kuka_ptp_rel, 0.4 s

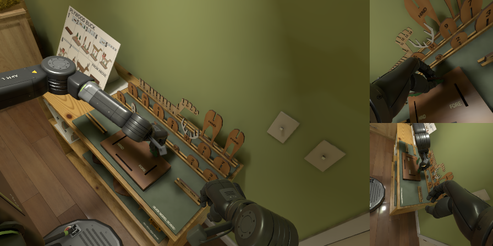R joints 139 84 -125 109 118 -69 -32, 377 -350 1156, 0 1 -100, 57 82 1, 14, tips 15 32 125, 24 61 126, 6 61 125, -10 40 66, -21 39 59. L joints 79 9 -95 87 47 -83 85, 493 -36 949, -9 7 -99, -100 -4 8, 2, tips 15 -37 125, 24 -54 126, 6 -54 126, -10 -42 57, -22 -41 52. Torso joints 378. Base. Camera 145 -382 1703, 54 36 -76, 68 -72 14

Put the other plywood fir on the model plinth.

R: PTP_REL {A1 -0.02, A2 0.05, A3 -0.01, A4 -0.08, A5 0.03, A6 -0.03, A7 -0.11}
R: GRIP(13.6)
L: PTP_REL {A1 -1.87, A2 3.23, A3 0.66, A4 2.46, A5 -2.02, A6 3.63, A7 1.86}
L: GRIP(0.0)
